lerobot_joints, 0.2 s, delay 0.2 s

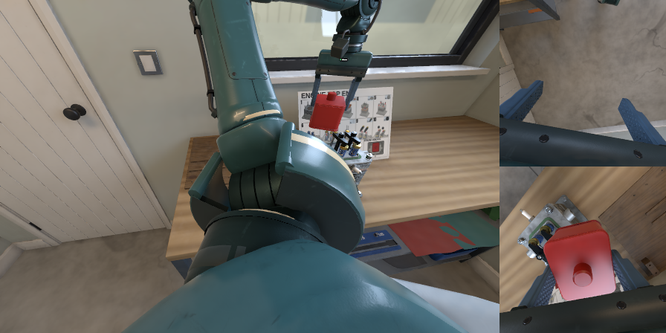R joints 149 32 50 97 -136 -84 -47, -67 -591 292, 0 -1 -100, 99 -14 0, 75. L joints 114 18 -99 80 -68 93 -119, 488 53 225, 0 0 -100, 0 100 0, 110. Torso joints 368. Base. Head -77 40. Camera 48 -83 455, 17 -75 -64, -98 -22 0
{"right_j1.pos": 149.2, "right_j2.pos": 31.9, "right_j3.pos": 49.7, "right_j4.pos": 97.4, "right_j5.pos": -136.2, "right_j6.pos": -83.6, "right_j7.pos": -46.6, "right_grip.pos": 68, "left_j1.pos": 113.8, "left_j2.pos": 17.9, "left_j3.pos": -98.9, "left_j4.pos": 80.1, "left_j5.pos": -67.5, "left_j6.pos": 92.7, "left_j7.pos": -119.0, "left_grip.pos": 100, "t1.pos": 367.5, "forward.pos": 0.0, "left.pos": 0.0, "turn_left.pos": 0.0, "pan.pos": -77.4, "tilt.pos": 39.9}

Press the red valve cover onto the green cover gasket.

{"right_j1.pos": 152.5, "right_j2.pos": 38.7, "right_j3.pos": 39.3, "right_j4.pos": 95.3, "right_j5.pos": -133.3, "right_j6.pos": -86.8, "right_j7.pos": -77.2, "right_grip.pos": 59, "left_j1.pos": 113.8, "left_j2.pos": 17.8, "left_j3.pos": -98.9, "left_j4.pos": 80.0, "left_j5.pos": -67.5, "left_j6.pos": 92.8, "left_j7.pos": -119.0, "left_grip.pos": 100, "t1.pos": 366.5, "forward.pos": -0.1, "left.pos": 0.0, "turn_left.pos": 0.0, "pan.pos": -77.2, "tilt.pos": 39.9}
